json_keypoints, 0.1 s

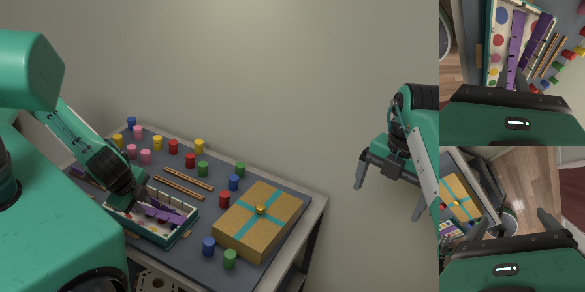R 646 -301 315, 0 0 -100, 0 -100 0, 110. L 434 210 78, 46 4 -89, 85 27 45, 18. Base. Camera -39 -472 858, 61 55 -58, 70 -72 5
{"right": {"points": [646.7, -301.3, 435.3, 646.4, -236.5, 315.3, 646.4, -366.5, 315.4]}, "left": {"points": [378.9, 205.1, 184.1, 450.2, 215.4, 86.3, 418.0, 205.1, 69.0]}, "base": [0.0, 0.0, 0.000]}

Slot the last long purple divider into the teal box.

{"right": {"points": [646.8, -301.0, 435.3, 646.5, -236.2, 315.2, 646.5, -366.2, 315.5]}, "left": {"points": [363.5, 198.2, 165.8, 449.1, 212.3, 80.8, 420.3, 201.6, 58.4]}, "base": [0.1, 0.2, 0.000]}
